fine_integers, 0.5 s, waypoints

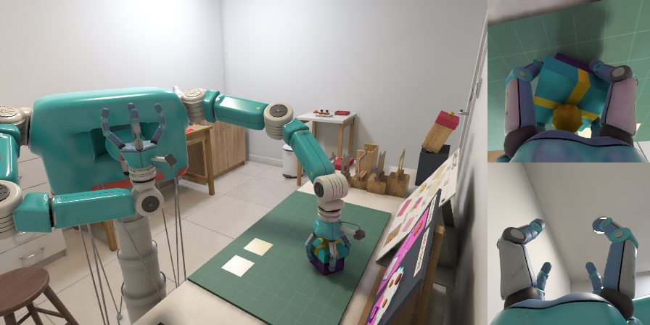R 362 0 482, 0 0 100, -99 15 0, 92, tips 0 -53 123, 52 0 123, 0 52 123, -53 0 123. L 557 427 42, 1 1 -100, 85 -53 0, 82, tips 0 47 123, 42 0 123, 0 -48 123, -43 0 124. Camera 1042 -125 579, -81 48 -33, 52 85 -4
36192,-23,48206,1,39,14247,9156,0,-5266,12336,5227,0,12311,0,5230,12288,-5266,0,12288,55739,42656,4211,-27430,-15254,-220,8250,0,4743,12333,4184,0,12297,0,-4847,12335,-4325,0,12377

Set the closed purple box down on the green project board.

36177,-32,48209,1,38,14247,9220,0,-5319,12325,5263,0,12309,0,5267,12286,-5355,0,12291,55745,42655,4235,-27431,-15255,-224,9868,0,5792,12335,5662,0,12302,0,-5870,12340,-5602,0,12380
